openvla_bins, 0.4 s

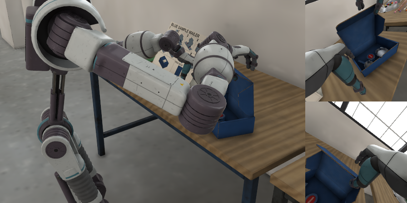R 392 -133 1647, 34 72 60, 79 -57 24, 66, tips 21 14 153, 30 101 154, 6 101 155. L 207 -80 1856, 5 95 30, -100 6 -1, 83, tips 22 12 152, 22 -128 153, 9 -54 93. Base. Camera 1741, -2 -88 -47

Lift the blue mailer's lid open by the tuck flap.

128 128 128 128 128 128 140 128 128 128 128 128 128 128 128 128 134 137 108 153 175 143 178 128 128 128 128 128 128 128 128 128 128 128 128
